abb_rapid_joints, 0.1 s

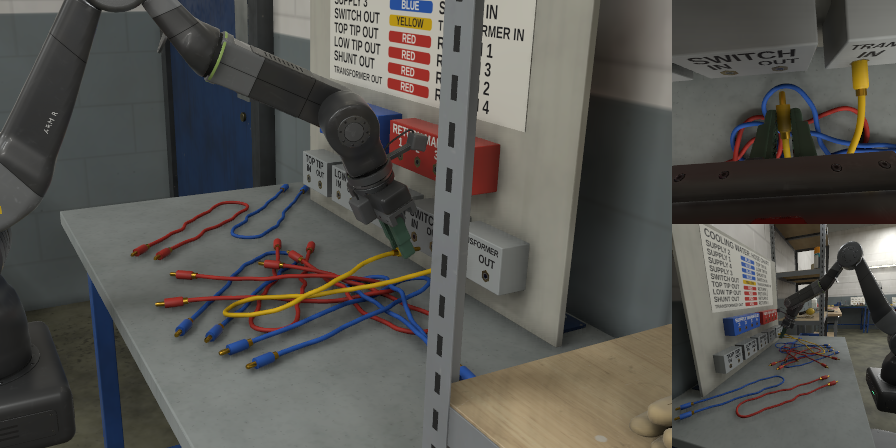R joints 12 39 75 9 41 -18, 669 -176 89, 44 0 -90, 0 -100 0, 13. Torso joints 366. Base. Camera 60 -1128 498, 44 84 -31, 89 -46 1
MoveAbsJ [12.3,38.9,75.3,8.5,40.5,-17.7], vmax, fine, tool0;
g_MoveTo 13.3;
Set_torso [365.5];
Set_base [0.0,0.0,0.0];

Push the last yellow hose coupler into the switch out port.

MoveAbsJ [12.0,39.9,73.7,8.2,41.1,-17.2], vmax, fine, tool0;
g_MoveTo 0.2;
Set_base [-0.1,0.0,0.0];
